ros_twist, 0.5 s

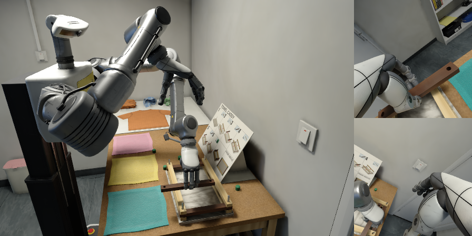R 499 -260 515, 0 0 -100, 100 0 0, 104, tips 9 -10 133, 25 112 135, 7 113 135, -11 113 131. L 523 -211 146, -2 -1 -100, -11 99 -1, 20, tips 15 -32 135, 25 -68 136, 6 -69 136, -11 -68 131. Base. Camera 465 -1010 771, 3 92 -39, 100 -4 -2

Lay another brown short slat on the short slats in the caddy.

right_twist: {linear: {x: 0.000, y: -0.001, z: 0.000}, angular: {x: 0.00, y: 0.00, z: 0.00}}
right_gripper: {position: 0.104}
right_thumb: {thumb_x: 0.000, thumb_y: 0.000, thumb_z: 0.000}
right_index: {index_x: 0.000, index_y: 0.000, index_z: 0.000}
right_middle: {middle_x: 0.000, middle_y: 0.000, middle_z: 0.000}
right_ring: {ring_x: 0.000, ring_y: 0.000, ring_z: 0.000}
left_twist: {linear: {x: 0.102, y: -0.058, z: -0.007}, angular: {x: 0.00, y: 0.00, z: 0.00}}
left_gripper: {position: 0.006}
left_thumb: {thumb_x: 0.000, thumb_y: 0.008, thumb_z: 0.001}
left_index: {index_x: 0.001, index_y: -0.004, index_z: 0.000}
left_middle: {middle_x: 0.001, middle_y: -0.002, middle_z: 0.001}
left_ring: {ring_x: 0.000, ring_y: 0.000, ring_z: 0.000}
cmd_vel: {linear: {x: 0.000, y: 0.000}, angular: {z: 0.000}}
